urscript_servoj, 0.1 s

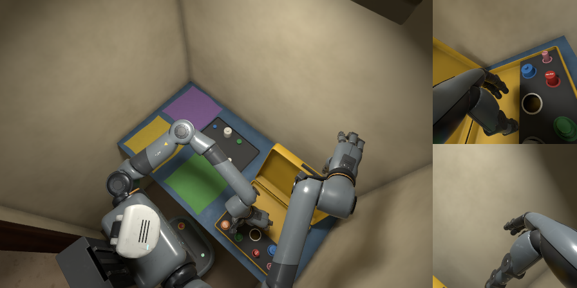R joints -30 145 61 79 122 -44 17, 648 -205 565, 44 16 -88, 83 29 47, 96, tips 17 -13 122, 29 106 123, 6 107 125, -18 107 121. L joints 104 26 -91 96 -104 44 -130, 422 -202 101, 1 0 -100, -61 79 -1, 55, tips 17 -11 124, 27 -83 125, 6 -83 125, -13 -40 67. Torso joints 580. Camera 189 -209 1261, 27 33 -91, 77 -63 0
servoj([-0.5287, 2.5330, 1.0617, 1.3831, 2.1212, -0.7741, 0.2916]) # right
rq_move(0) # right
set_thumb([0.017, -0.013, 0.122]) # right
set_index([0.029, 0.106, 0.123]) # right
set_middle([0.006, 0.107, 0.125]) # right
set_ring([-0.018, 0.107, 0.121]) # right
servoj([1.8152, 0.4612, -1.5938, 1.6686, -1.8225, 0.7663, -2.2738]) # left
rq_move(109) # left
set_thumb([0.017, -0.011, 0.124]) # left
set_index([0.027, -0.083, 0.125]) # left
set_middle([0.006, -0.083, 0.125]) # left
set_ring([-0.013, -0.040, 0.067]) # left
set_torso([0.580])

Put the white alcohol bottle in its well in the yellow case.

servoj([-0.5281, 2.5336, 1.0615, 1.3826, 2.1209, -0.7750, 0.2919]) # right
set_index([0.029, 0.106, 0.124]) # right
servoj([1.8307, 0.6040, -1.6274, 1.8089, -1.8505, 0.7672, -2.1984]) # left
rq_move(108) # left
